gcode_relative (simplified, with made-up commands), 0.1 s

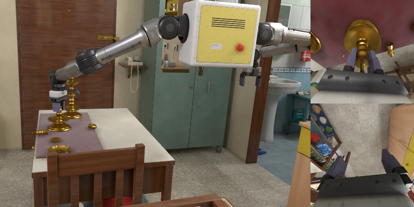R 261 -365 289, 0 0 -100, 0 -100 0, 94. L 346 713 121, 0 0 -100, -88 47 0, 30. Base. Camera -1296 629 560, 94 -26 -23, -25 -97 6

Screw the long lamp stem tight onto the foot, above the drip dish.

T2 G91 G1 X0.0 Y0.0 Z0.0 A0.0 B0.0 C-12.0 S24.2
